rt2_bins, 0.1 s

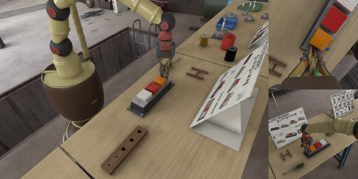R 622 212 67, 0 0 -100, -84 -54 0, 8. Base. Camera 1005 -461 628, -51 56 -65, 78 62 -8

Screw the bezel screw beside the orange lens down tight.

0 129 128 128 128 128 84 230 128 128 128
